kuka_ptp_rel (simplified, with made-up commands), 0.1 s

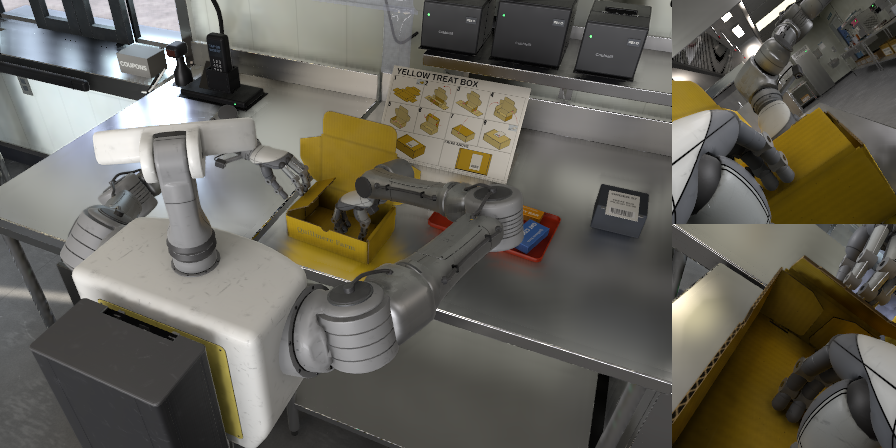R joints 80 37 -86 91 97 -39 -17, 656 27 19, 0 -1 -100, 15 99 -1, 38, tips 14 23 134, 25 79 135, 7 77 135, -11 78 131. L joints 47 46 -25 73 122 -80 -70, 676 210 83, -1 -52 -85, 3 85 -52, 55, tips 13 -15 134, 25 -84 136, 6 -87 135, -11 -87 131. Torso joints 734. Base. Camera -410 -446 973, 70 34 -62, 43 -90 -1

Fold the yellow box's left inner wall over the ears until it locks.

R: PTP_REL {A1 0.00, A2 -0.03, A3 0.01, A4 -0.05, A5 0.02, A6 -0.02, A7 -0.02}
R: GRIP(41.9)
R: SET_index({index_x -0.7, index_y -1.2, index_z 0.8})
L: PTP_REL {A1 0.69, A2 -0.26, A3 -1.01, A4 0.98, A5 -1.34, A6 0.38, A7 1.10}
L: GRIP(56.3)
